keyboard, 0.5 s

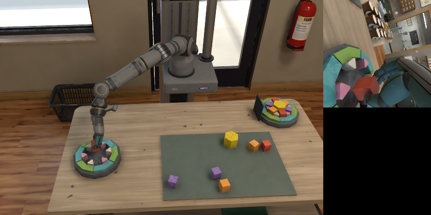R -282 891 806, -36 91 -21, 28 -11 -95, 27, tips 13 18 104, 20 57 105, 6 58 105. Base. Camera 974, -1 66 76, 100 1 0

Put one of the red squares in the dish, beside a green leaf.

> f22 x15
